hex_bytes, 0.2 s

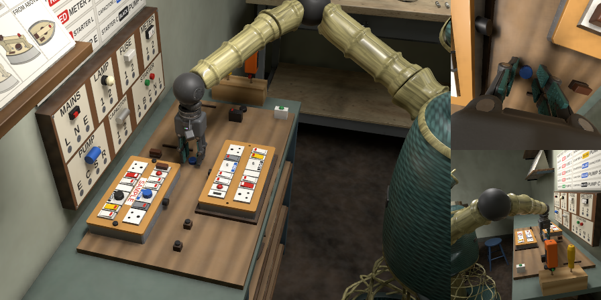R -105 919 1150, 0 100 0, -96 0 27, 37. Camera 965, 0 62 79, 100 1 0

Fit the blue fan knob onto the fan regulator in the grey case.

7F77FF833800800800AAC
